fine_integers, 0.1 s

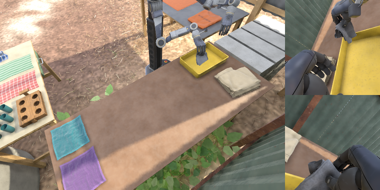R 570 -140 1009, 39 -23 -89, 78 -44 45, 6, tips 17 41 122, 17 63 126, 4 61 126, -12 56 120, -28 57 109. L 569 140 1069, 3 -9 -100, -35 93 -9, 49, tips 15 -15 124, 21 -79 125, 4 -79 126, -13 -79 122, -28 -81 109. Base. Camera 973 -1157 1959, -43 32 -84, 70 71 -9
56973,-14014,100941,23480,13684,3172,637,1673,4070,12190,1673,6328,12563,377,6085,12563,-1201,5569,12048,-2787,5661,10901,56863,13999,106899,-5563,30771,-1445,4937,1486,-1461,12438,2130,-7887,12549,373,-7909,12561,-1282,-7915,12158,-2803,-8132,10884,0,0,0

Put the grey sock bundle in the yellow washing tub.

56990,-14098,100926,23501,13676,3192,0,2009,7178,10468,1966,3847,11574,457,4893,12043,-1176,5359,11931,-2780,5657,10902,56887,13903,106894,-5568,30771,-1418,4945,1510,-1462,12437,2124,-7856,12551,377,-7871,12559,-1276,-7897,12163,-2797,-8151,10882,102,789,0
